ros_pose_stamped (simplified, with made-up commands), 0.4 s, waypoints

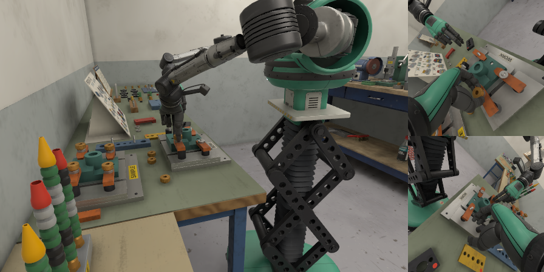R 442 -180 130, -1 1 -100, -35 94 1, 37, tips 15 21 124, 23 73 126, 6 73 125, -10 40 66, -22 39 60. L 439 77 97, 0 0 -100, -4 100 0, 20, tips 19 -28 124, 23 -64 125, 6 -62 125, -10 -42 56, -22 -41 51. Base. Camera 389 890 381, -5 -94 -33, -100 5 -1
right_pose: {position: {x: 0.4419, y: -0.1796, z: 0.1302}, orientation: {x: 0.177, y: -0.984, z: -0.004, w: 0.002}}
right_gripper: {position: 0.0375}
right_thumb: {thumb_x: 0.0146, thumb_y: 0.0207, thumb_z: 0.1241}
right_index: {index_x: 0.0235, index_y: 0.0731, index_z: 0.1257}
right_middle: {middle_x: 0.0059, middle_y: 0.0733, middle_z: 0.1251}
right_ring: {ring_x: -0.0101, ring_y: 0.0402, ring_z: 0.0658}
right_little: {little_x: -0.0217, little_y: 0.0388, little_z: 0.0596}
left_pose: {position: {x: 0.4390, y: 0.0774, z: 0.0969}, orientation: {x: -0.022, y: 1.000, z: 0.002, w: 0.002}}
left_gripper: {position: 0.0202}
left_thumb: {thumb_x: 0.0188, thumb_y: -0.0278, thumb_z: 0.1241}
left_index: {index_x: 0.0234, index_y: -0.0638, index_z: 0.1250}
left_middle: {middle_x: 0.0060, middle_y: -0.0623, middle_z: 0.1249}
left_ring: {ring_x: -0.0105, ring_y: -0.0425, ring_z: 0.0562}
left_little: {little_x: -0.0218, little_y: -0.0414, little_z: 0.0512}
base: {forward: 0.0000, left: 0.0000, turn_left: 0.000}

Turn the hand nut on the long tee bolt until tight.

right_pose: {position: {x: 0.4413, y: -0.1801, z: 0.1304}, orientation: {x: 0.177, y: -0.984, z: -0.004, w: 0.002}}
right_gripper: {position: 0.0376}
right_thumb: {thumb_x: 0.0148, thumb_y: 0.0211, thumb_z: 0.1242}
right_middle: {middle_x: 0.0059, middle_y: 0.0733, middle_z: 0.1250}
right_ring: {ring_x: -0.0101, ring_y: 0.0402, ring_z: 0.0660}
right_little: {little_x: -0.0211, little_y: 0.0395, little_z: 0.0587}
left_pose: {position: {x: 0.4388, y: 0.0764, z: 0.0975}, orientation: {x: -0.016, y: 1.000, z: 0.001, w: 0.003}}
left_gripper: {position: 0.0048}
left_thumb: {thumb_x: 0.0117, thumb_y: -0.0619, thumb_z: 0.1101}
left_index: {index_x: 0.0219, index_y: -0.0479, index_z: 0.1190}
left_middle: {middle_x: 0.0058, middle_y: -0.0477, middle_z: 0.1178}
left_ring: {ring_x: -0.0107, ring_y: -0.0427, ring_z: 0.0558}
left_little: {little_x: -0.0214, little_y: -0.0413, little_z: 0.0512}
base: {forward: 0.0001, left: -0.0001, turn_left: 0.000}
